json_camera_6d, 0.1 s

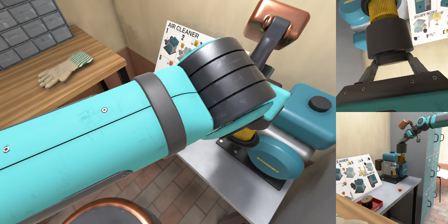R 191 -49 350, 62 -12 77, -69 -55 47, 77. Camera 1363, -8 -59 -80
{"arm": {"position": [0.191, -0.049, 0.350], "rotation": [-0.366, 0.829, 0.423, -0.694, -0.546, 0.471], "gripper": 0.077}}

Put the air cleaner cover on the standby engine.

{"arm": {"position": [0.194, -0.027, 0.380], "rotation": [-0.366, 0.830, 0.422, -0.693, -0.545, 0.471], "gripper": 0.065}}
